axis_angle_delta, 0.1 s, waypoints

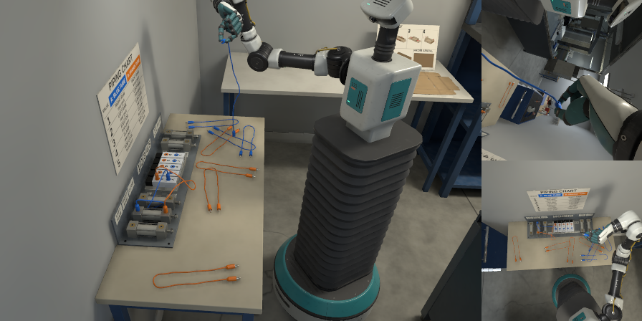R 454 -303 1407, 68 56 -47, -63 77 0, 1, tips 15 35 124, 16 58 125, 6 46 62, -10 43 56, -22 42 51. Base. Camera 985 859 1864, -36 -70 -61, -89 45 2

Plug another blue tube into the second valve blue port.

position: 0.0 0.0 0.0; rotation: -0.41 0.88 -0.23 0.2; gripper: 0.0; thumb: 0.3 2.4 -1.0; index: 0.5 -2.4 -1.1; middle: 0.0 -0.1 0.1; ring: 0.0 0.0 0.0; little: 0.0 0.0 0.0
base: 0.0 0.0 0.0
